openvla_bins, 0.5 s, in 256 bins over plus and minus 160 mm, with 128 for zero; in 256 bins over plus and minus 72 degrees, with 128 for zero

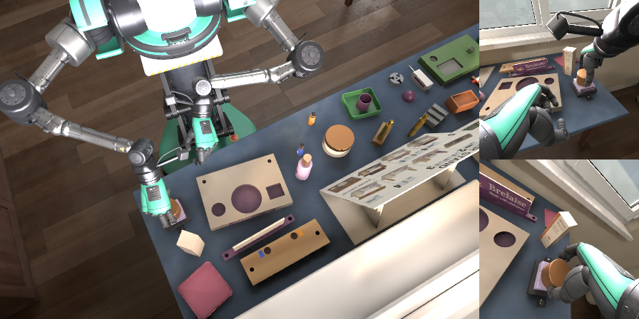R -207 147 996, 5 40 92, 19 90 -40, 52, tips 15 13 124, 24 80 125, 6 80 125, -10 43 56, -22 42 51. L -151 -9 1044, -42 60 68, -49 -78 38, 16, tips 17 -25 106, 17 -68 107, 6 -44 74, -10 -40 66, -22 -39 59. Base. Camera 1026, -5 -41 -91

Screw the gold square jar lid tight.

128 129 127 131 171 225 99 128 128 128 128 128 128 128 128 128 128 128 128 128 128 128 128 128 128 128 128 128 42 128 128 128 128 128 128 128 128 128 128 128 128 128 128 128 128 128 128
